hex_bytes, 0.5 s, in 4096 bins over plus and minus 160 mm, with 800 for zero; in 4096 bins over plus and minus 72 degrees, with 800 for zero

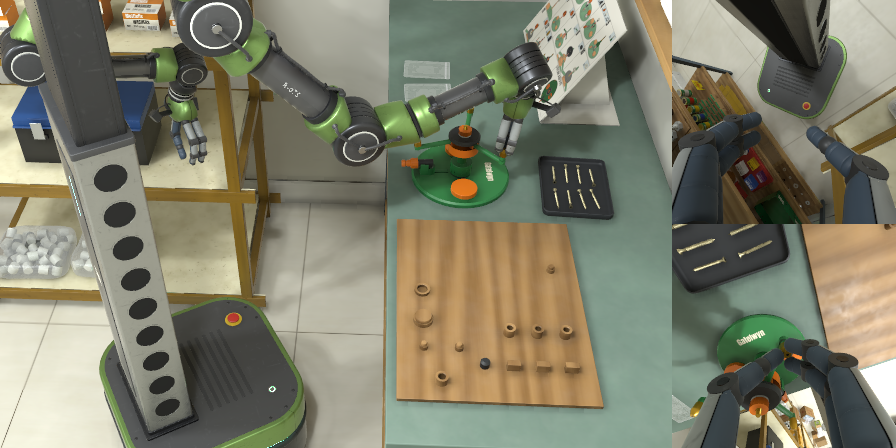R 348 1124 1411, -11 99 -5, -31 -8 -95, 0, tips 0 -9 145, 12 9 146, -12 7 146. L -360 1292 1591, 10 92 -39, -63 36 69, 49, tips 0 34 146, 12 -32 146, -12 -33 147. Base. Camera 2118, -1 69 72, 100 1 0

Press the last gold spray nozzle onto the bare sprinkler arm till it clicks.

85980691A86772E7E4FFF8008127F88008008008007EE7F78008008008008008009AE800800800800800800800800800800800800
